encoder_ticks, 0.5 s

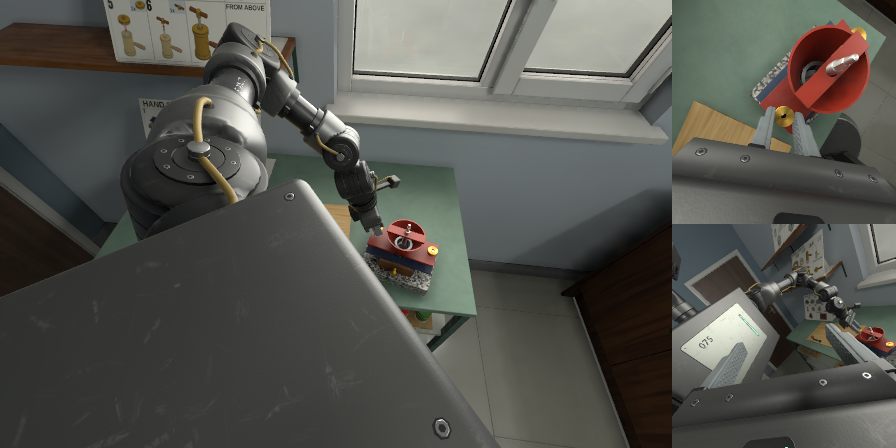R joints 49 37 -16 126 -63 42 -79, 362 -102 602, -37 93 -7, 88 32 -36, 110. L joints 73 70 -117 111 -28 -24 -83, 428 420 156, 33 -13 -93, -35 -94 0, 25. Torso joints 942. Head 60 54. Camera 88 63 828, 30 51 -81, 86 -51 0
2602,2466,1861,3476,1331,2525,1155,110,2881,2840,711,3313,1727,1776,1103,25,942,2725,2662

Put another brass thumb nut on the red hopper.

2602,2466,1861,3476,1331,2525,1154,110,2870,2833,711,3297,1741,1784,1090,13,942,2725,2662
